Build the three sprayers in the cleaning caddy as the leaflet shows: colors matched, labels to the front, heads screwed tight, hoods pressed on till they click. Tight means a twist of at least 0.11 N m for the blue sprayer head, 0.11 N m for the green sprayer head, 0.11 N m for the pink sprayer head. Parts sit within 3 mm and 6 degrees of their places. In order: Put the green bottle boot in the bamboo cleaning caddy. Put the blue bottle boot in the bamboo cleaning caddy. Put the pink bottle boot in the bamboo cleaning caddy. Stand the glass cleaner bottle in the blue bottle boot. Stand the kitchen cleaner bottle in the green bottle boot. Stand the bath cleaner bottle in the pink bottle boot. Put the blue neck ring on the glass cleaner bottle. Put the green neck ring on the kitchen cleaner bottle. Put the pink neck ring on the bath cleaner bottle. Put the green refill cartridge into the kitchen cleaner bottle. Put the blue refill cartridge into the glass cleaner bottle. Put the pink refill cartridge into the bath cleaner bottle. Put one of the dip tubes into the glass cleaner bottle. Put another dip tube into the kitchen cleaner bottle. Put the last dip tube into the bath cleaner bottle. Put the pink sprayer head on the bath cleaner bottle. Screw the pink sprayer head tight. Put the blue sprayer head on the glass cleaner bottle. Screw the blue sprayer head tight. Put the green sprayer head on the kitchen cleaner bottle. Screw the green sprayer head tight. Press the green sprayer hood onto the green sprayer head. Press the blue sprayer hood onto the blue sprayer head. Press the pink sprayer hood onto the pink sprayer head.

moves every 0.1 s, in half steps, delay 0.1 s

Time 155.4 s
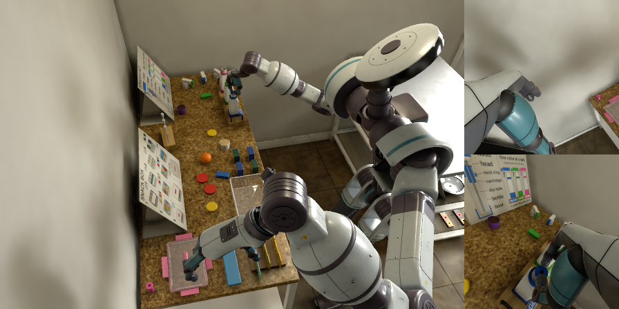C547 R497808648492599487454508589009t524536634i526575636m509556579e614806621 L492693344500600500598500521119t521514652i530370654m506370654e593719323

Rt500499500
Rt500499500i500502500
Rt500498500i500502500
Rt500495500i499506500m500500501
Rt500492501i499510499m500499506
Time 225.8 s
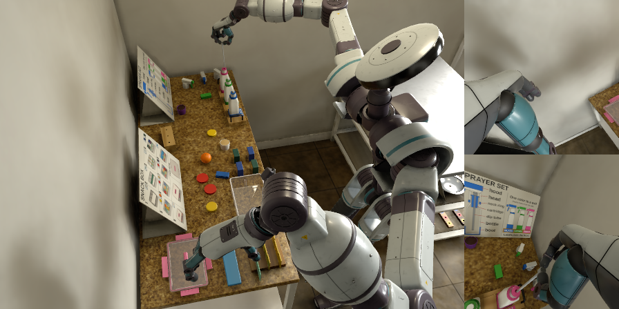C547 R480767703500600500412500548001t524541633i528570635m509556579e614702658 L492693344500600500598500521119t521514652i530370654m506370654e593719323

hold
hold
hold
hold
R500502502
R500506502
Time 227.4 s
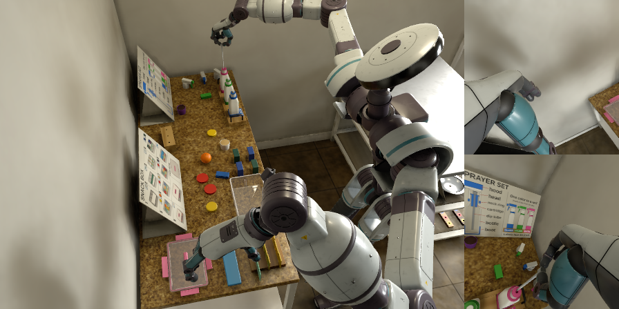C547 R480769703500600500412500548001t525541633i528570635m509556579e613703658 L492693344500600500598500521119t521514652i530370654m506370654e593719323

hold
R500500500
R502494500500500502500
R506488503499502504500
R508486503497502506500
R508490503497500506500
R506494501
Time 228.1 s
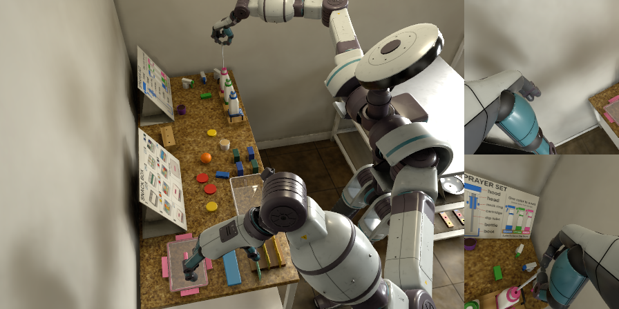C547 R481767703498600499413498549002t525541633i528570635m509556579e615702658 L492693344500600500598500521119t521514652i530370654m506370654e593719323

hold
hold
hold
R502506500
R506510499
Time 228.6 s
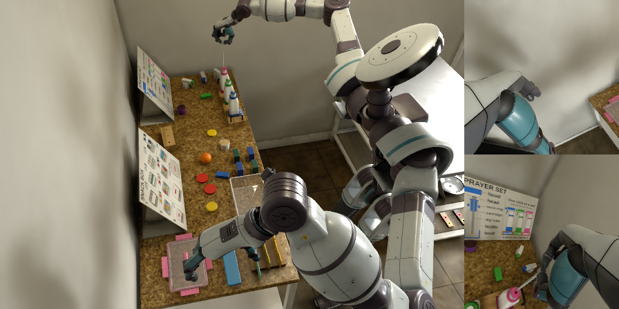C547 R481766704496600499412497548002t525541633i528570635m509556579e616702658 L492693344500600500598500521119t521514652i530370654m506370654e593719323

R506508499
hold
hold
hold
R500502500
R502504500
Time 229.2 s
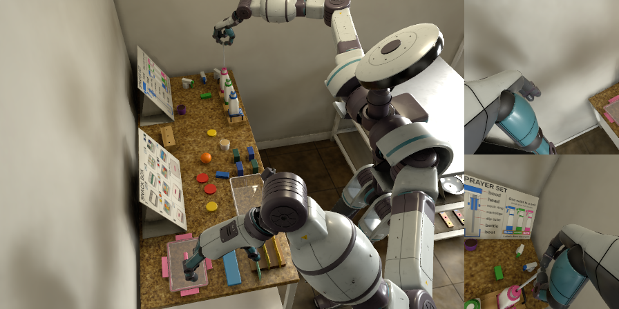C547 R482768703496600499412498548002t525541633i528570635m509556579e617702658 L492693344500600500598500521119t521514652i530370654m506370654e593719323

R502506500
R502506500
R500508500
R500508500
R500506500
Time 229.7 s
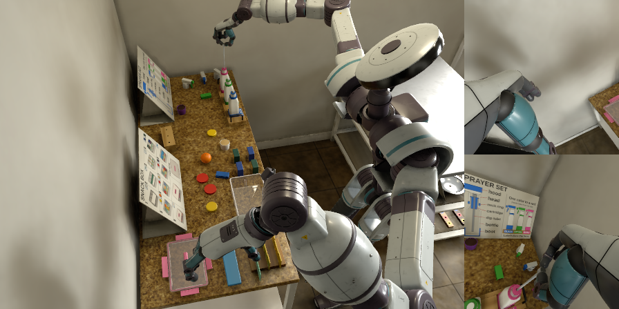C547 R483769703496600499412497548002t525541633i528570635m509556579e617702658 L492693344500600500598500521119t521514652i530370654m506370654e593719323

R500506500
R500506500
R500506500
R500504500
hold
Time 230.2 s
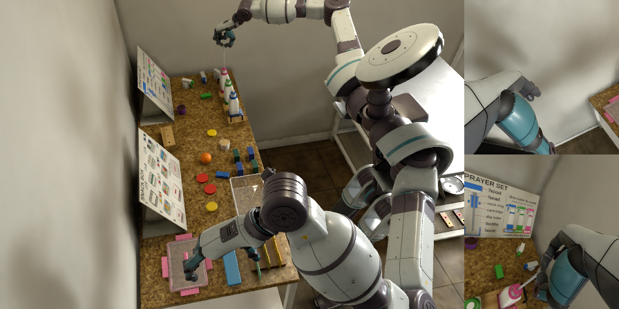C547 R483771704496600499412498548002t525541633i528570635m509556579e617702658 L492693344500600500598500521119t521514652i530370654m506370654e593719323

hold
hold
R496516501498500498500
R491534503497500495500
R492550501499500496500
R496554501
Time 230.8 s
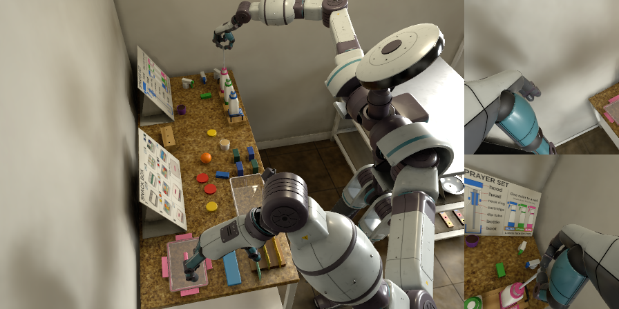C547 R482776703498600497412500548002t525541633i528570635m509556579e614703658 L492693344500600500598500521119t521514652i530370654m506370654e593719323

R500554502
R502552500
R502554498500500500500
R500556500
R498556500
